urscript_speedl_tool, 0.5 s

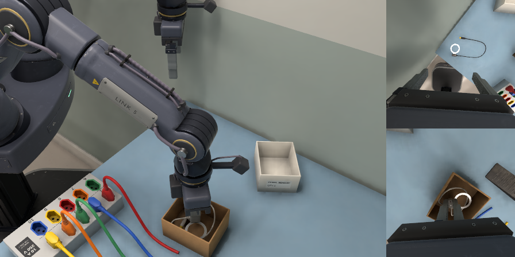R -2 626 426, 0 100 -1, 14 -1 -99, 11. L -50 481 787, 0 100 0, -4 0 -100, 110. Camera 670, 0 67 74, 100 1 0

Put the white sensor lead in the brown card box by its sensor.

speedl(in_tool([-0.001, -0.004, 0.027, 0.01, -0.01, 0.09]), a=5) # right
rq_move(255) # right
speedl(in_tool([0.000, 0.000, 0.000, 0.00, 0.00, 0.00]), a=5) # left
rq_move(0) # left
